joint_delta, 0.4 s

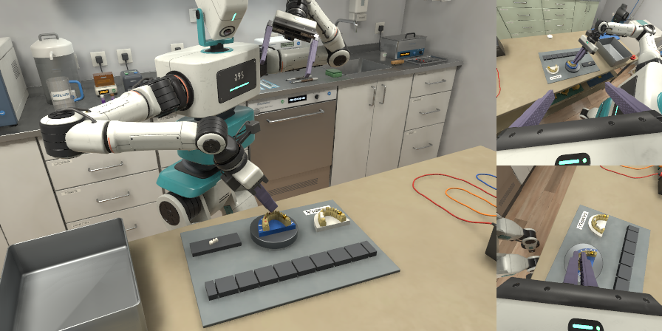R joints 115 83 -116 120 -70 61 -34, 415 -263 87, 22 48 -85, 91 -42 0, 6. L joints 90 44 -29 132 -64 89 49, 280 57 347, 20 -71 -68, -79 -53 31, 128. Torso joints 355. Camera 812 -907 594, -51 72 -46, 83 56 -4

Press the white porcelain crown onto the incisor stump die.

R496502498501497495497497
